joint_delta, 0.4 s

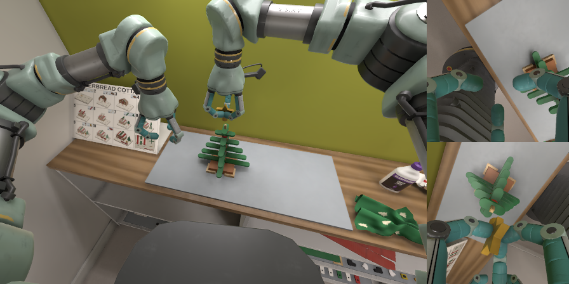R joints 111 7 -97 79 -104 109 43, 508 20 257, 0 0 -100, -99 13 0, 6, tips 0 -15 132, 6 7 129, -6 7 130. L joints 94 40 -76 112 -129 132 19, 447 180 220, 0 0 -100, 99 -11 0, 42, tips 0 29 132, 25 -14 132, -25 -15 132. Torso joints 255. Base. Camera 106 10 567, 69 7 -72, 11 -99 0

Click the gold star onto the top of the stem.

R496503499503498497502494t500514490i489490489m512490488 L500500500500500500500499t500501500i500500500m501500500 B500500500
